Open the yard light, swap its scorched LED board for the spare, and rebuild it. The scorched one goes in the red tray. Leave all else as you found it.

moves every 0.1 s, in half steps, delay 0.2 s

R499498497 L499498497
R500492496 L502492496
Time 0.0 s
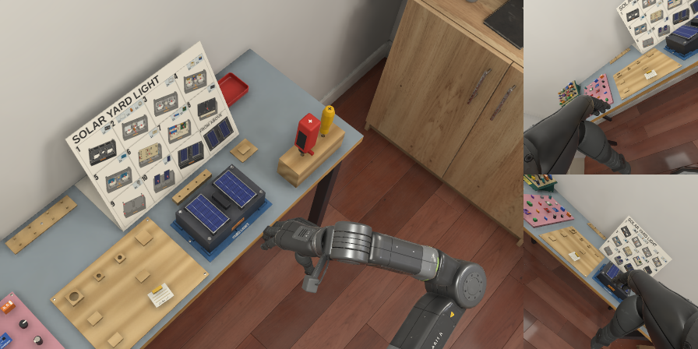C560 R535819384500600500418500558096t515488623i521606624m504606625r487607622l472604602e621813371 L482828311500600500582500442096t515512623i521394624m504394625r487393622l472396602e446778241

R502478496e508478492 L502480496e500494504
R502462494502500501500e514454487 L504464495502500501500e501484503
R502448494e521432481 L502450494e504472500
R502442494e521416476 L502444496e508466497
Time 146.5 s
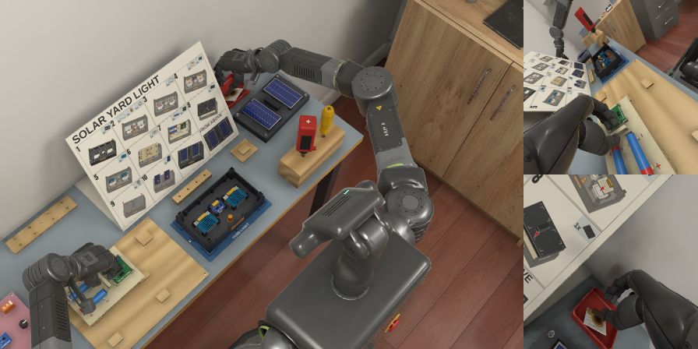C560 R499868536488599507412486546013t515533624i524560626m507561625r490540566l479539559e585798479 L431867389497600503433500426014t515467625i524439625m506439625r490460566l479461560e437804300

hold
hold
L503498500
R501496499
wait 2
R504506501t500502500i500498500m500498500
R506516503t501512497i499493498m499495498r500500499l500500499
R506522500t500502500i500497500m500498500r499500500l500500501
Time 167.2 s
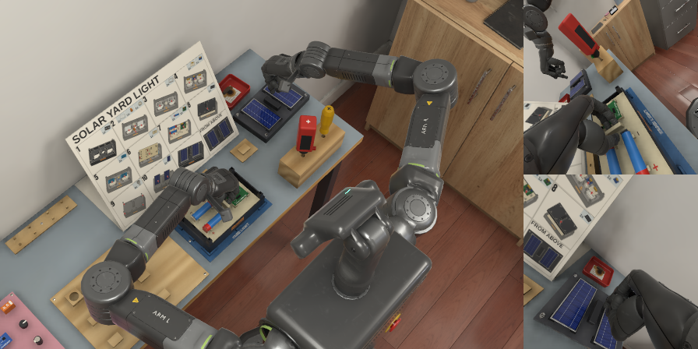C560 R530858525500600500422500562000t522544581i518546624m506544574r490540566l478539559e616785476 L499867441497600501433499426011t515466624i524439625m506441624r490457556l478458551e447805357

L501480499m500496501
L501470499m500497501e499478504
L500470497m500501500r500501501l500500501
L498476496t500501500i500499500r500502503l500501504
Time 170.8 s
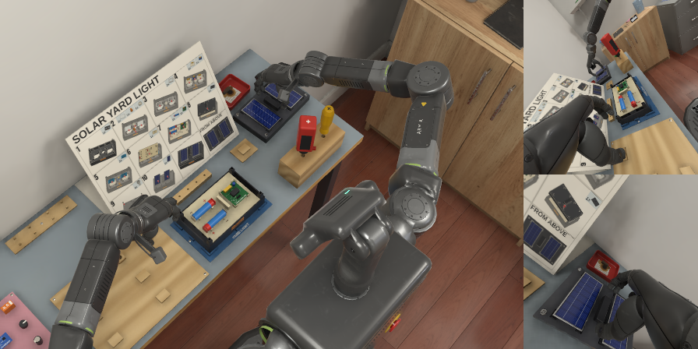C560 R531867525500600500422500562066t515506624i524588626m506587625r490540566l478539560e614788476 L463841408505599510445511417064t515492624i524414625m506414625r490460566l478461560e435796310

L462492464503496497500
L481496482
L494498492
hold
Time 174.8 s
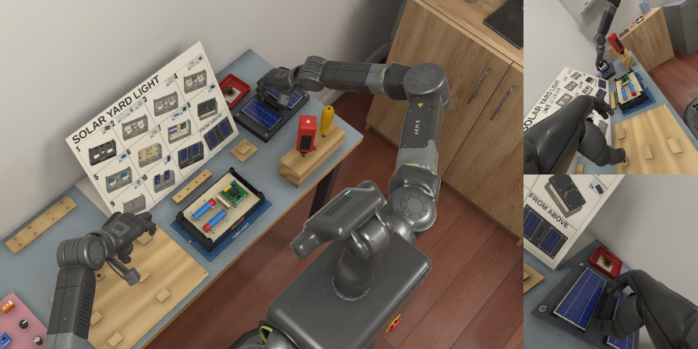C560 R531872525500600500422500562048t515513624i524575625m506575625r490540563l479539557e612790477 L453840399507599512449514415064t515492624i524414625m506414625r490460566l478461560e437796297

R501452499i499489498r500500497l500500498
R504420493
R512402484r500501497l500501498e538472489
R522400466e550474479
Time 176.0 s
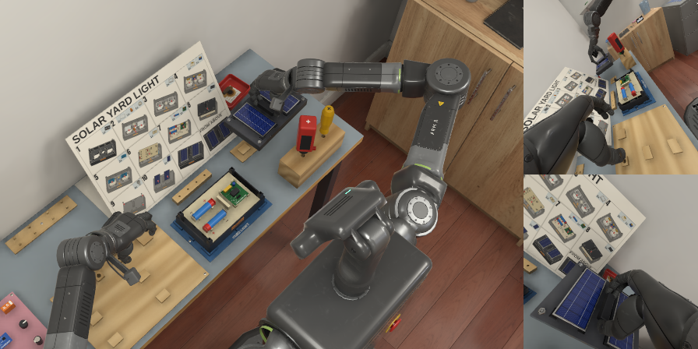C560 R523845500500600500423500564047t515513624i524574625m506575625r490541556l478541551e621782474 L453840399507599512449514415064t515492624i524414625m506414625r490460566l478461560e437796297

R433496414e415482513
R436498414500504500500e418488510
R440498409e415484505
R451506403500502500500
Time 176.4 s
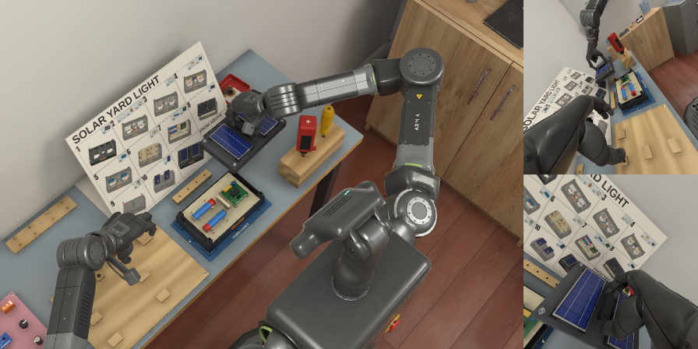C560 R509845482501600500425501566047t515513624i524574625m506575625r490543556l478542551e605778477 L453840399507599512449514415064t515492624i524414625m506414625r490460566l478461560e437796297

R465508400500502500500
R478514396t503519497
R491518397e428504492
R498518404e430504489
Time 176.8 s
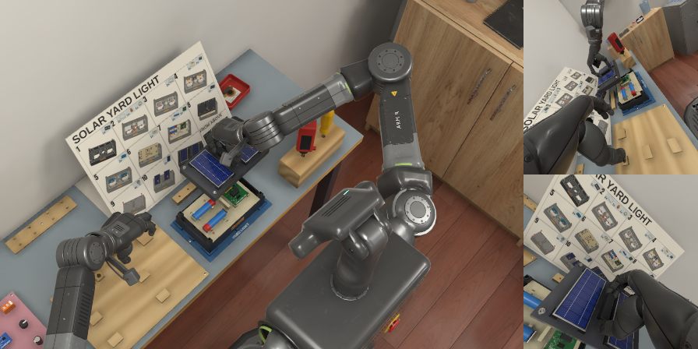C560 R499847462500600500427500568047t515513624i524574625m506575625r490543556l478542551e588776478 L453840398507599512449514415064t515492624i524414625m506414625r490460566l478461560e437796296

R502518416e437508487
R503524442e453516491
R502526469e470516494
R501514490
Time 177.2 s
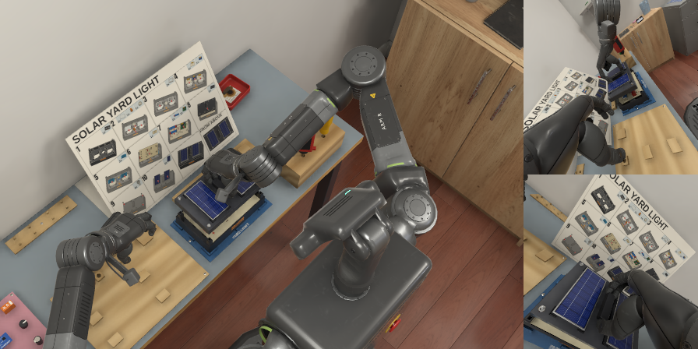C560 R498852443500600500427500568047t516513624i524574625m506574625r490543556l478542551e574777476 L453840398507599512449514415064t515492624i524414625m506414625r490460566l478461560e437795296

hold
hold
hold
hold
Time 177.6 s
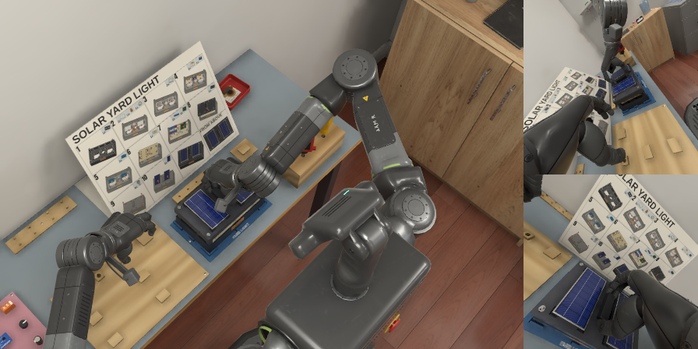C560 R498855441500600500427500568047t516513624i524574625m506574625r490543556l478542551e570779475 L453840398507599512449514415064t515492624i524414625m506414625r490460566l478461560e437796296

Rt500519497
hold
hold
hold
hold
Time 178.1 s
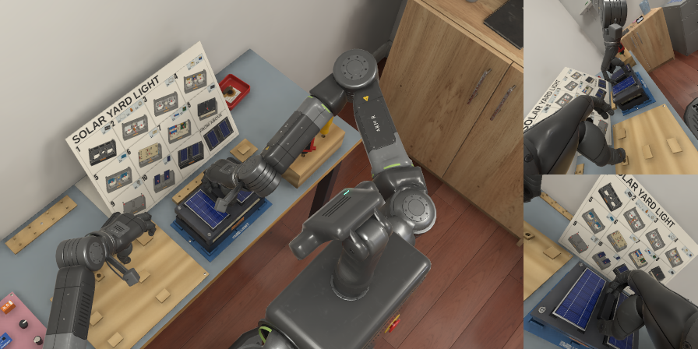C560 R498855441500600500426500568047t515513624i524574625m506574625r490543556l478542551e570779475 L453840398507599512449514415064t515492624i524414625m506414625r490460566l478461560e437796296

R503498500 L503498500
R504498501
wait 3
R501502499501502501500
R500508500501504501500
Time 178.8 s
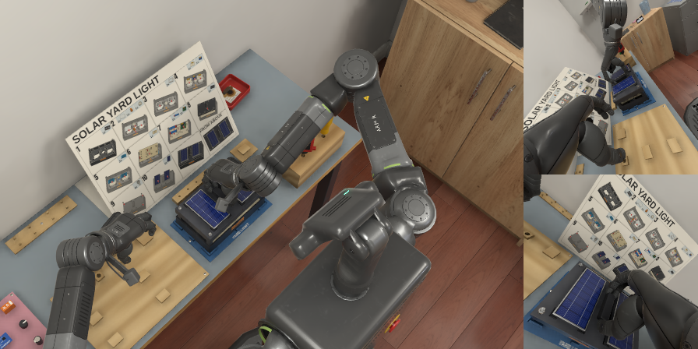C560 R498855441500600500426500568047t515513624i524574625m506575625r490543556l478542551e571779475 L453840398507599512449514415064t515492624i524414625m506414625r490460566l478461560e437796297

R503512500
R503510500
R503506500
hold
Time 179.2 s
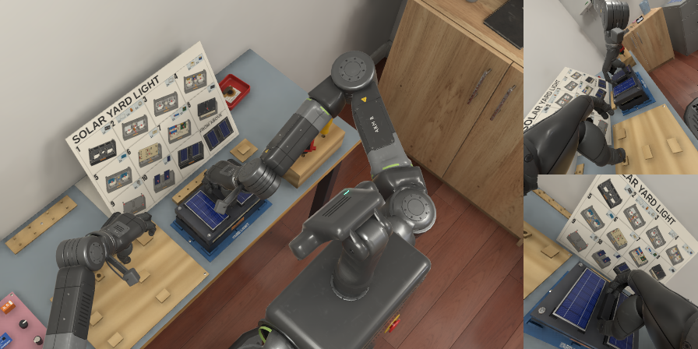C560 R498857441500600500428500569047t515513624i524574625m506575625r490543556l478542551e570781475 L453840398507599512449514415064t515492624i524414625m506414625r490460566l478461560e437796297

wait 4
Rt502519497
hold
hold
hold
R503500500
R503502500
R503502500
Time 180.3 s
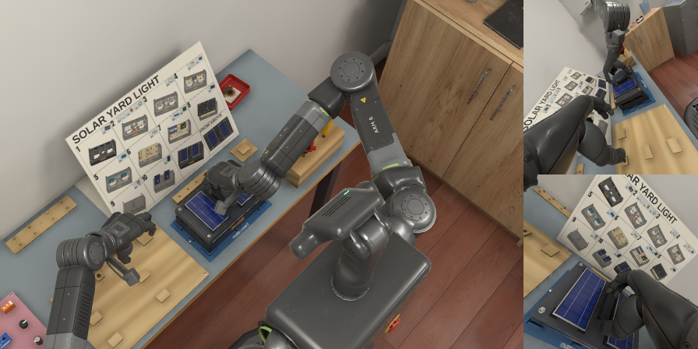C560 R498858441500600500428499569047t515513624i524574625m506575625r490543556l478542551e569781475 L453840398507599512449514415064t515492624i524414625m506414625r490460566l478461560e437796297

R501502499
R501504499
R501506499
R503506500
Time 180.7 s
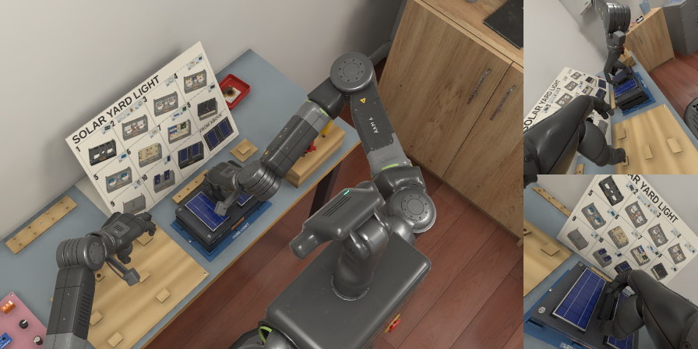C560 R498859441500600500428499569047t515513624i524574625m506574625r490543556l478542551e569782475 L453840398507599512449514415064t515492624i524414625m506414625r490460566l478461560e437796297

R503504500
R503502500
hold
hold
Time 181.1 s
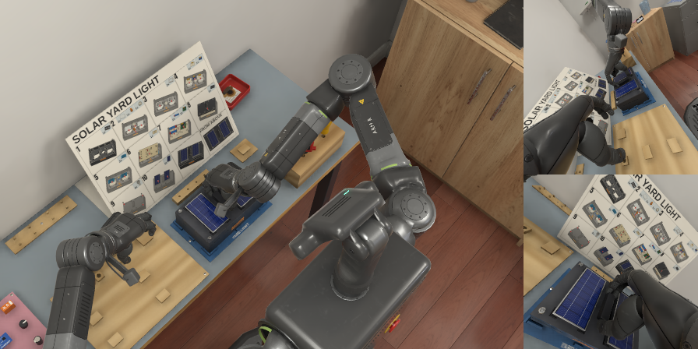C560 R498861441500600500428500569047t515513624i524574625m506574625r490543556l478542551e569783476 L453840398507599512449514415064t515492624i524414625m506414625r490460566l478461560e437796297

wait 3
R501498499t501510499i499495499m500496499
Rt500499500i500499500m500499500
Ri500501500m500501500
Rt500499500i500502500m500502500
Rt500499500i500503500m500503500
Rt500498500i500503500m500503500
Rt500493500i500510500m500509500r500498504l500499503
Rt500494500i500510500m500509500r500499504
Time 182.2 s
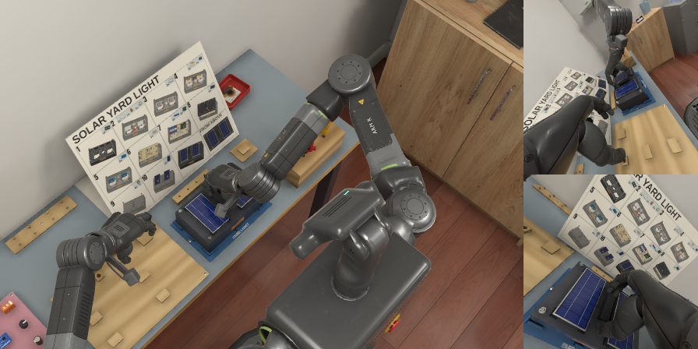C560 R498861441500600500428499569053t515510624i524577626m506577625r490543556l478542551e569784475 L453840398507599512449514415064t515492624i524414625m506414625r490460566l478461560e437796297

Rt500497500r500498507l501498506
Rt500501500m500504500l501499503
R503484500r500500504
R503460500m500501500r500500502l501499503e508472500
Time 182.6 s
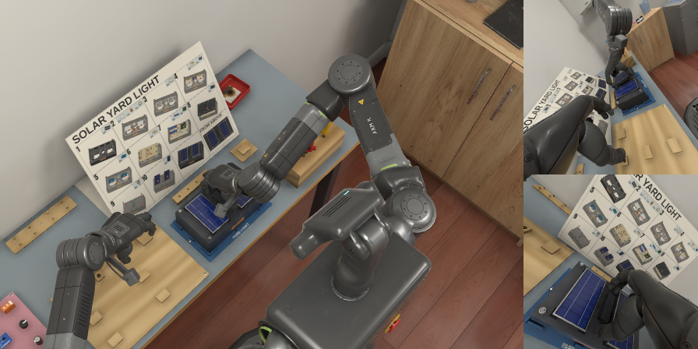C560 R498861441500600500428500569067t515505624i524587626m506586625r490541561l478540555e569784475 L453840398507599512449514415064t515492624i524414625m506414625r490460566l478461560e437796297

R503430500r500500502e514452497 Le500502500
R503406500e520438494
R503390500r500500502l500500502
R501384499
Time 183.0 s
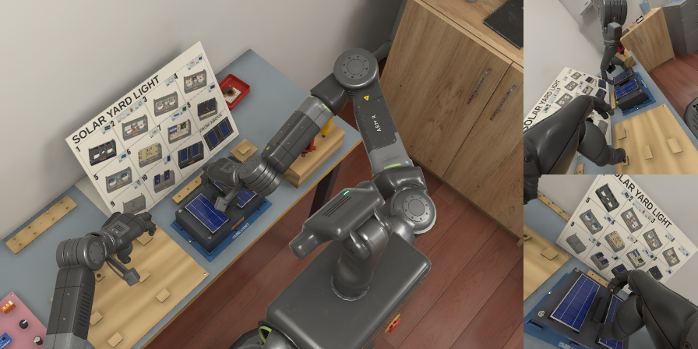C560 R498851441500600500428499569067t515506624i524587626m506588625r490541565l479539558e570778475 L453840399507599512449514415064t515492624i524414625m506414625r490460566l478461560e437796297

R506386503500498500500
R513390512500496500500e549446492
R535410530500490500500r500499500
R561438552500482500500
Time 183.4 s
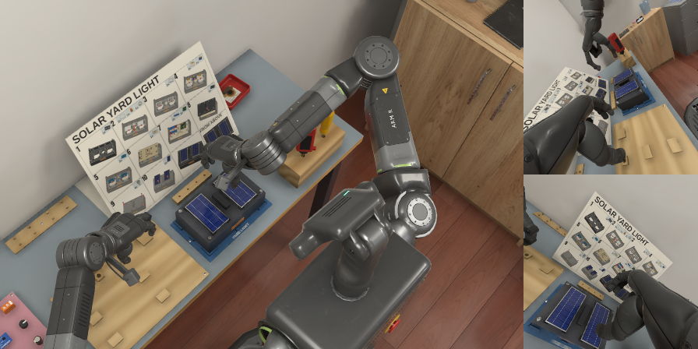C560 R498828442499600501427499568067t515506624i524588626m506588625r490541566l479539560e577766474 L453840398507599512449514415064t515492624i524414625m506414625r490460566l478461560e437796297

R581464569500474500500
R586474575500472500500
R589476572500470500500
R588478567500468500500
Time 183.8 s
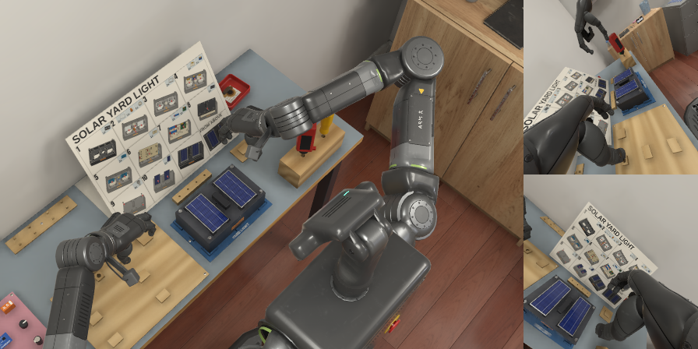C560 R511816453499600501418499557067t515506624i524588626m506588625r490540566l479539560e599765475 L453840398507599512449514415064t515492624i524414625m506414625r490460566l478461560e437796297

R589478566501466499500
R589480563501464499500
R586482555500462497500
R582486548499460499500
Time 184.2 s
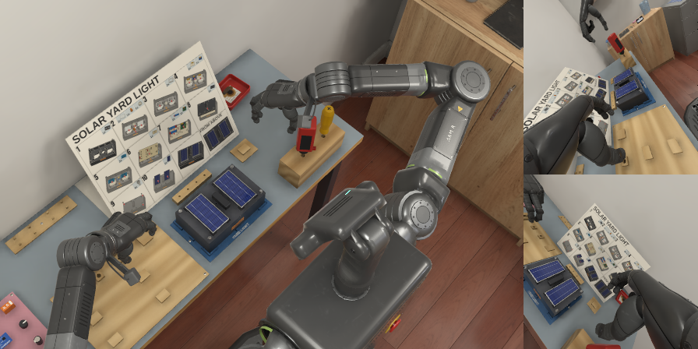C560 R530812467499600500407499537067t515506624i524588626m506588625r490540566l479539560e627778470 L453840399507599512449514415064t515492624i524414625m506414625r490460566l478461560e437796297

R570496537500462500500
R554512524501468499500
R536528512501478499500
R514540505
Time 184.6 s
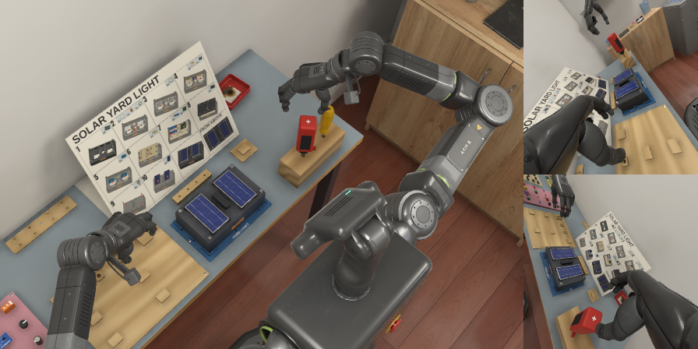C560 R546810477499600500401499511067t515506624i524588626m506588625r490540566l479539560e641787463 L453840399507599512449514415064t515492624i524414625m506414625r490460566l478461560e437796297

R503536500
hold
hold
R499498499
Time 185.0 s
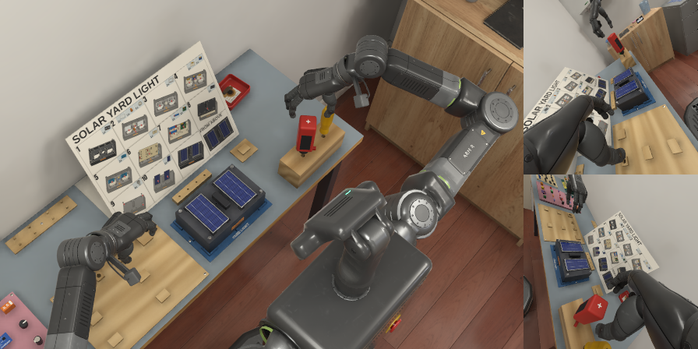C560 R549817478500600500400500504067t515506624i524588626m506588625r490540566l479539560e645790460 L453840399507599512449514415064t515492624i524414625m506414625r490460566l478461560e437796297

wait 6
R497498497
hold
hold
hold
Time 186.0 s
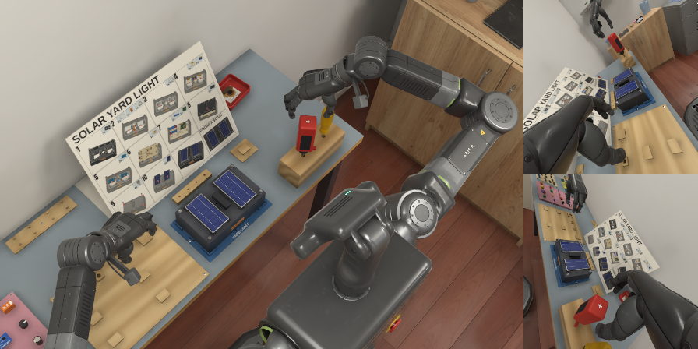C560 R549817478500600500400500504067t515506624i524588626m506588625r490540566l479539560e645790460 L453840399507599512449514415064t515492624i524414625m506414625r490460566l478461560e437796297

R499522499500502500500t500505500i499495500m500495500
R500546497
R500562497m500495500
R500562497t500502500i500499500m500499500
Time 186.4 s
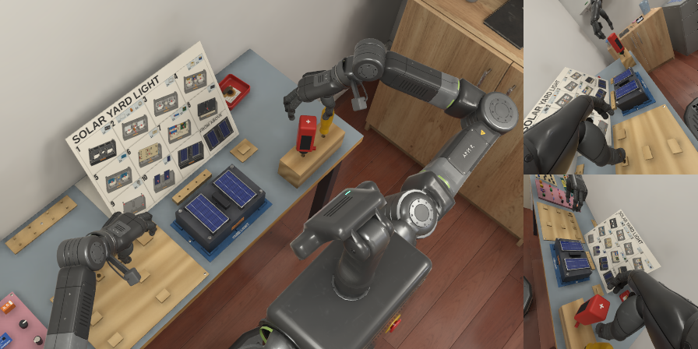C560 R549821477500600500400500505062t515508624i524585626m506585625r490540566l479539560e645791460 L453840399507599512449514415064t515492624i524414625m506414625r490460566l478461560e437796297

R499558499t500508500i500497500m500496500r500501498l500500498
R499548499t500501500i500499500m500499500r500501500l500500499
R499526499t500507500i500496500m500495500r500500499
R501508499t500497500i501500500m500501500r500500501l500500501
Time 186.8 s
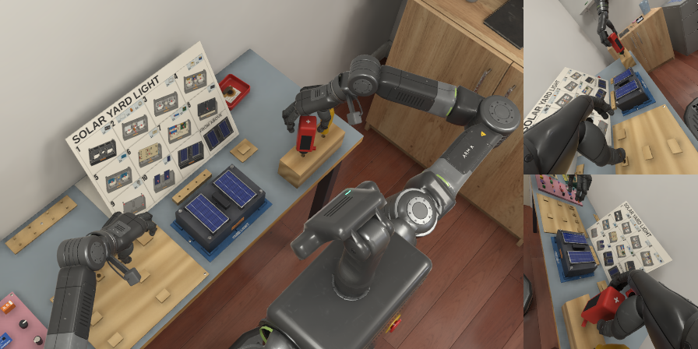C560 R549832477500600500400500505055t515512624i523582626m506582625r490540566l479539560e647792458 L453840399507599512449514415064t515492624i524414625m506414625r490460566l478461560e437796297

hold
Ri500501500
R499498499t500503500i500497500m500497500
Rt500505500i500495500m500495500
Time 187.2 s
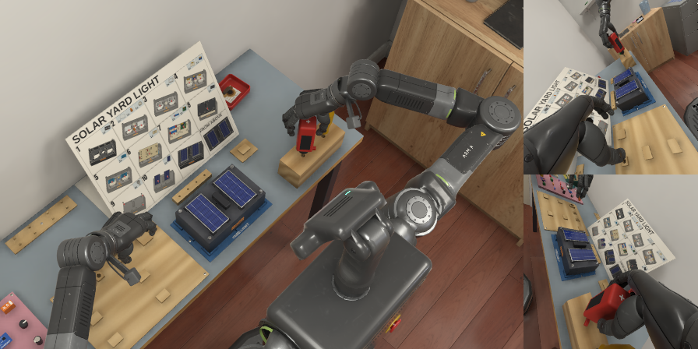C560 R549836477500600500400500505053t515513625i524581626m506581625r490540566l478539559e648792458 L453840399507599512449514415064t515492624i524414625m506414625r490460566l478461560e437796297

Ri500495500m500495500
Rt500505500i500494500m500495500
Rt500504500i500494500m500495500
Rt500499500i500494500m500495500
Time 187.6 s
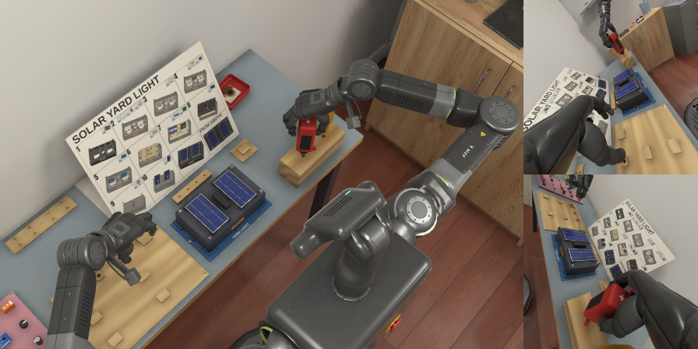C560 R549836477500600500400500505045t515517625i524576626m506576625r490541566l478539560e648792458 L453840399507599512449514415064t515492624i524414625m506414625r490460566l478461560e437796297

Ri500494500m500495500
Rt500501500i500499500m500499500
Rt501522496i499492498m500493498r500500499l501500499
Rt504540488i498485495m499486494r500500497l501500497
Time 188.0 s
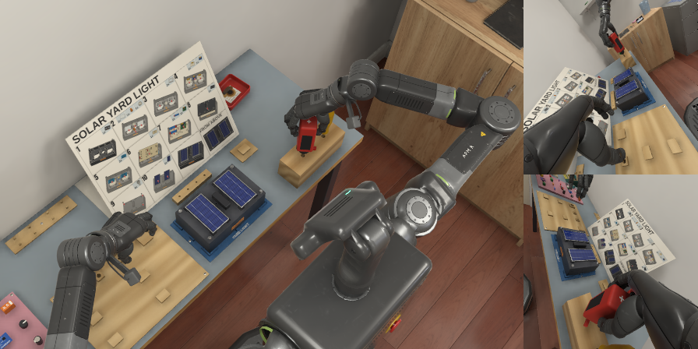C560 R549836477500600500400500505041t515516625i524571626m506571625r490541566l478539560e648792458 L453840399507599512449514415064t515492624i524414625m506414625r490460566l478461560e437796297

Rt505549479i497476492m499478490
Rr500500497
R499494499t506548479i497474491m499476490r500500497l501501497
R499472499
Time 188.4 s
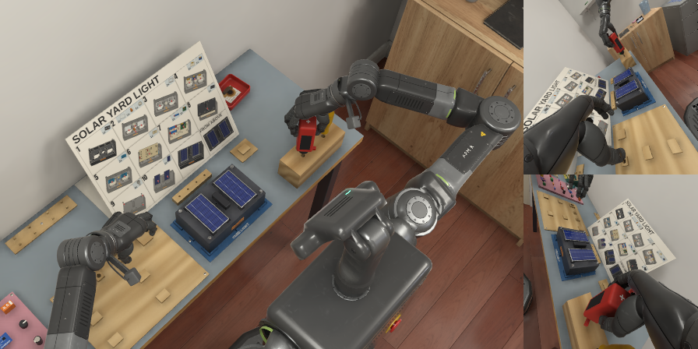C560 R549836477500600500400500505036t515520624i524571625m506571625r490540563l479539557e648792458 L453840399507599512449514415064t515492624i524414625m506414625r490460566l478461560e437796297

R499444499r500500497
R499420499r500500497l500500498
R496408496
R487406488500496500500t506548478r500501497l500500498
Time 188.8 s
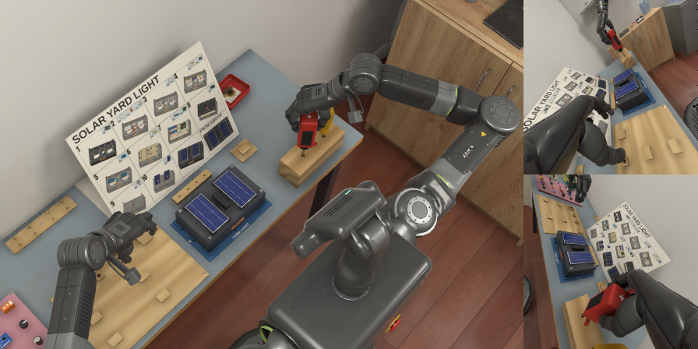C560 R549829477500600500400500505036t515520625i525570625m507571625r490540560l479540554e647792458 L453840399507599512449514415064t515492624i524414625m506414625r490460566l478461560e437796297

R475416474500490500500
R454452450500482500500
R433488431499472501500r499501499l500501499
R423506418497468503500
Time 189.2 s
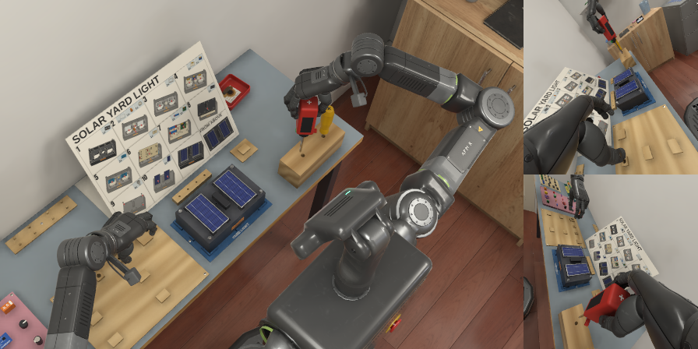C560 R545811474499600500400499500036t515520624i525570625m507571625r490541557l479540552e643789462 L453840399507599512449514415064t515492624i524414625m506414625r490460566l478461560e437796297

R422508420499468504500e438468532
R429508424500470503500r500501499l500501499
R441510435500474503500
R461522457499484501500
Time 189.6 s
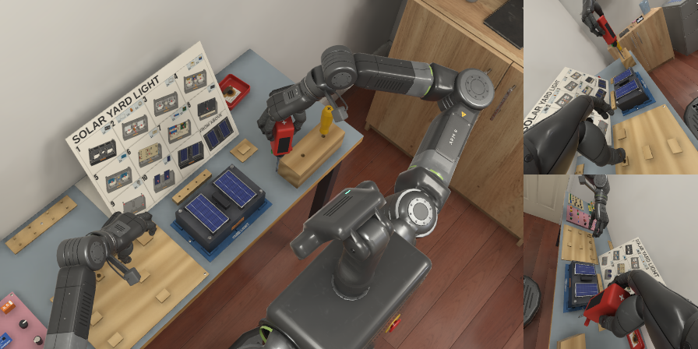C560 R529813458498600499403498477036t515520624i525570625m507571625r490542557l479541551e631783469 L453840399507599512449514415064t515492624i524414625m506414625r490460566l478461560e437796297

R480528478499492501500
R494520492
hold
R504498498
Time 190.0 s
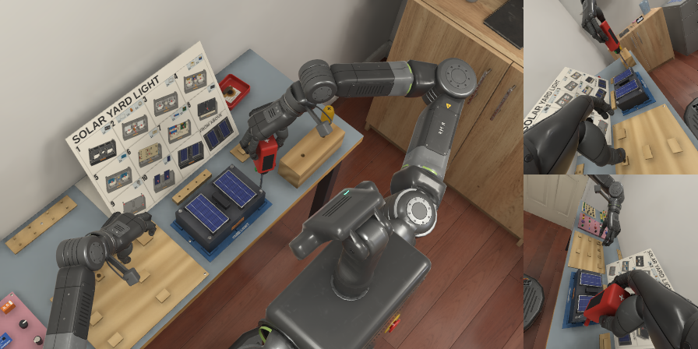C560 R522818450498600498406497467036t515520625i525570625m507571625r490543556l478542551e621780473 L453840399507599512449514415064t515492624i524414625m506414625r490460566l478461560e437796297

hold
hold
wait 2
R503494497
R504494493
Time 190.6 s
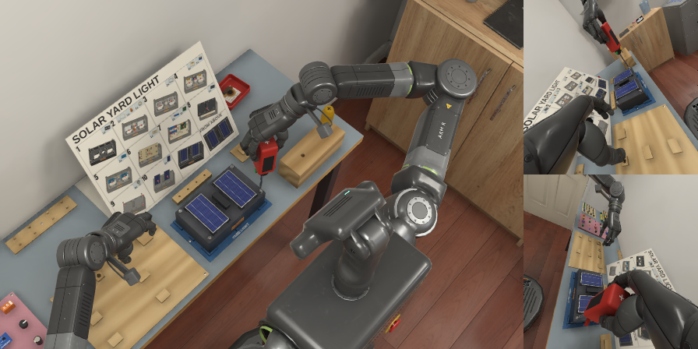C560 R522818450497600498406497467036t515520625i525570625m507571625r490543556l478542551e621781473 L453840399507599512449514415064t515492624i524414625m506414625r490460566l478461560e437796297

hold
hold
R501498499t507548478r500501500
R501502499
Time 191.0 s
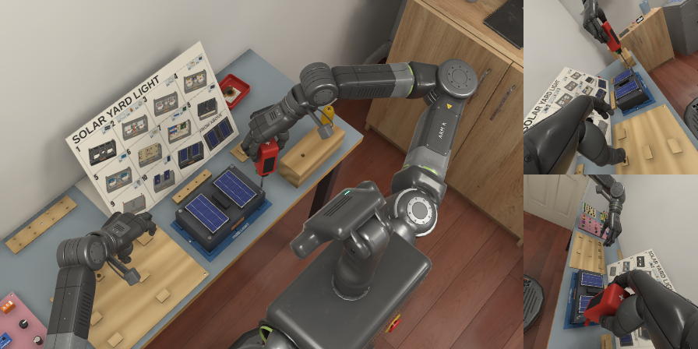C560 R522818449497600498406497467036t515520625i525570625m507571625r490543556l478542551e622781473 L453840399507599512449514415064t515492624i524414625m506414625r490460566l478461560e437796297

R501504499
R501504499
R501502499
R501502499
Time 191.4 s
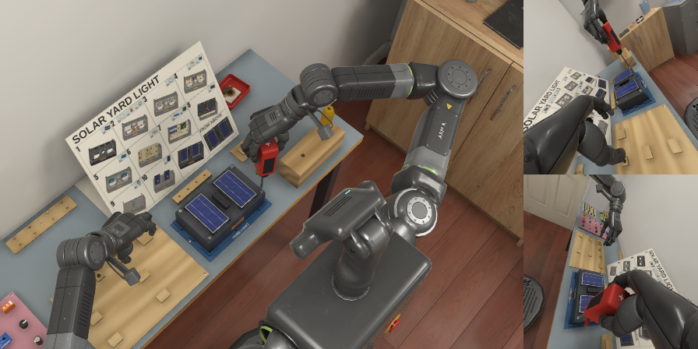C560 R523819449497600498406497467036t515520625i525570625m507571625r490543556l478542551e622781473 L453840399507599512449514415064t515492624i524414625m506414625r490460566l478461560e437796297

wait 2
R500504500
R500508500
R501510499
R501512499
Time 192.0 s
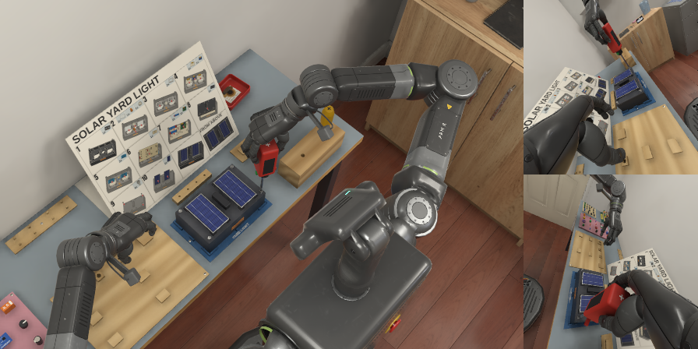C560 R523820449497600498406497467036t515520624i525570625m507571625r490543556l478542551e622781473 L453840398507599512449514415064t515492624i524414625m506414625r490460566l478461560e437796297

hold
hold
hold
hold
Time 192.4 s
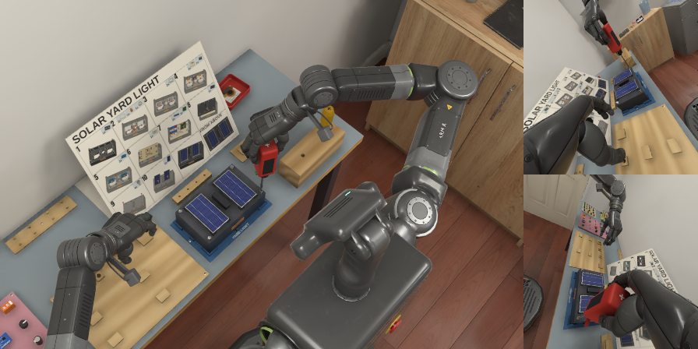C560 R522820449497600498406496467035t515520624i525570625m507571625r490543556l478542551e622781473 L453840398507599512449514415064t515492624i524414625m506414625r490460566l478461560e437796297

R501512499
hold
R503512500
hold
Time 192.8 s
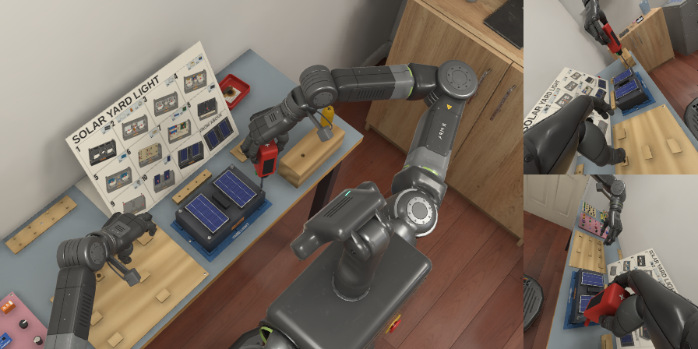C560 R522820449497600498406496467035t515520624i525570625m507571625r490543556l478542551e622781473 L453840398507599512449514415064t515492624i524414625m506414625r490460566l478461560e437796297

Rt508547478i495473490
hold
R501512499
hold
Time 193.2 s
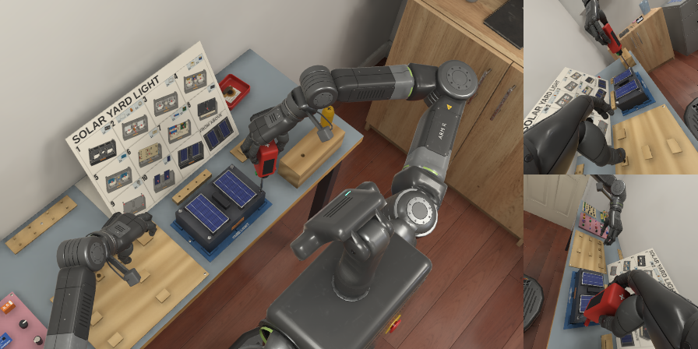C560 R522820449497600499406497467035t515520624i525570625m507571625r490543556l478542551e622782473 L453840398507599512449514415064t515492624i524414625m506414625r490460566l478461560e437796297

Rt503548478
R501512501
hold
hold
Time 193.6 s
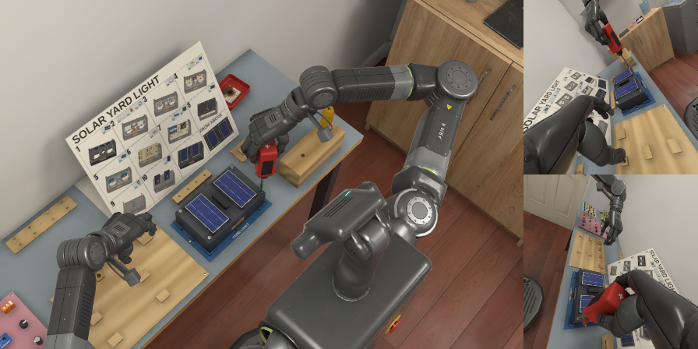C560 R522820449497600498406497467035t520520624i522571625m506569625r490543556l478542551e622782473 L453840398507599512449514415064t515492624i524414625m506414625r490460566l478461560e437796297

Rt501548479i498473491
R503512500
hold
hold
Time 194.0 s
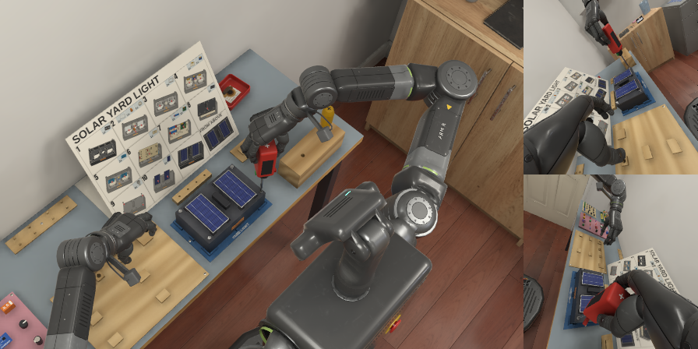C560 R522821449497600498406497467035t519520624i522571625m506569625r490543556l478542551e622782473 L453840398507599512449514415064t515492624i524414625m506414625r490460566l478461560e437796297

hold
Rt502547479
hold
R501510501
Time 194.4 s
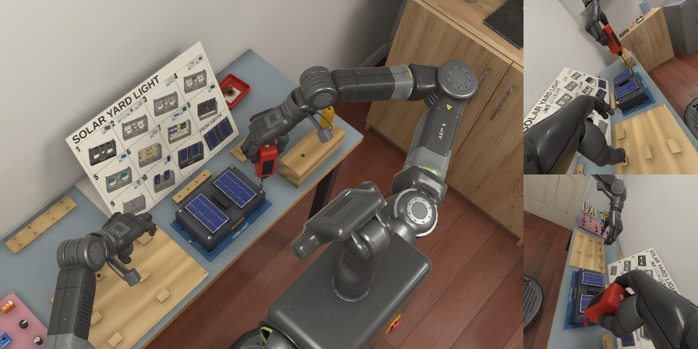C560 R522821449497600498406497467035t515520624i522571625m506570625r490543556l478542551e622782473 L453840398507599512449514415064t515492624i524414625m506414625r490460566l478461560e437796297

R501510501
hold
Rt509548479i498476491
hold
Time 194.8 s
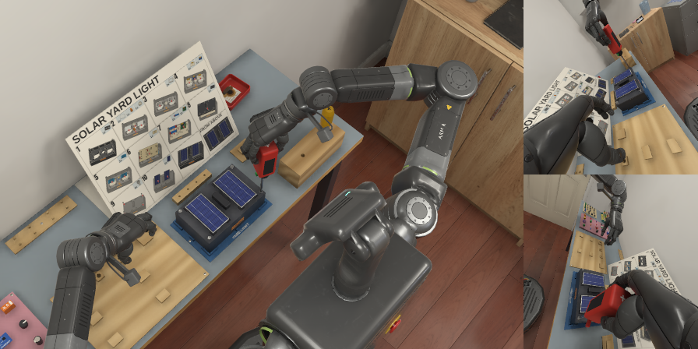C560 R522821449497600498406496467035t512520624i522569625m507571625r490544556l478542551e622782473 L453840398507599512449514415064t515492624i524414625m506414625r490460566l478461560e437796297

hold
Rt513549479i497479493
R500510506501504501500
hold
